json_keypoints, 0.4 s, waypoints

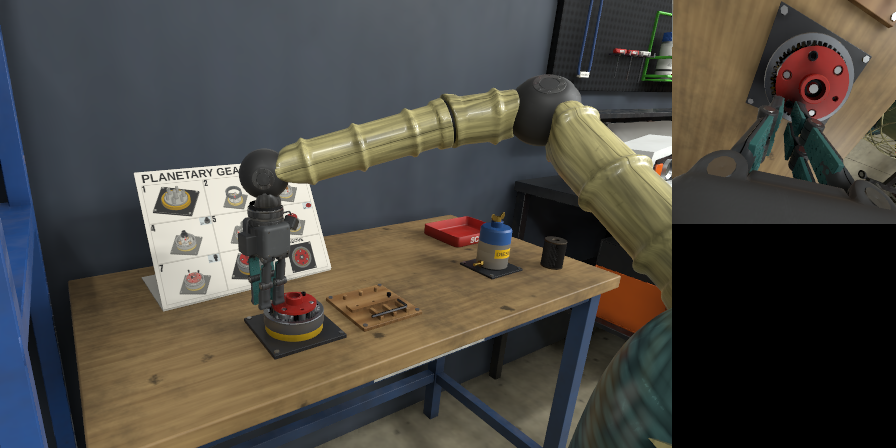R 761 21 80, 0 -1 -100, -100 -7 0, 13. Base. Camera 66 376 473, 77 -56 -31, -58 -81 3
{"arm": {"points": [761.5, 22.1, 200.1, 777.4, 22.6, 80.1, 744.6, 20.3, 80.2]}, "base": [0.0, 0.0, 0.000]}

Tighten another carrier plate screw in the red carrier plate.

{"arm": {"points": [771.1, 19.7, 199.6, 779.6, 14.7, 79.6, 761.4, 23.1, 79.7]}, "base": [0.1, 0.0, 0.000]}
